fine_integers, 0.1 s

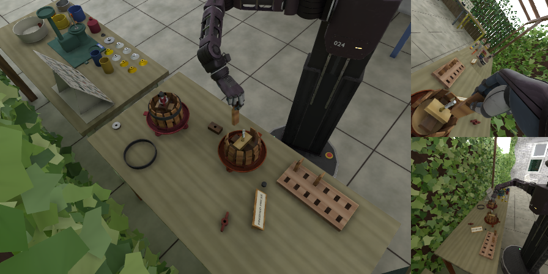R 425 -296 324, 18 13 -98, 32 93 19, 4, tips 13 32 104, 20 48 105, 5 48 105, -8 34 48, -18 34 43. Base. Camera 1018 -85 1082, -47 -28 -83, -42 91 -7
42465,-29640,32425,5142,29356,2452,370,1303,3152,10441,2013,4787,10520,510,4776,10503,-824,3414,4783,-1819,3424,4344,0,0,0

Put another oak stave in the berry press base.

40951,-32242,26798,5088,29127,2621,10,1457,4599,9912,1860,4040,10252,514,4103,10138,-830,3426,4759,-1792,3427,4344,0,0,-1
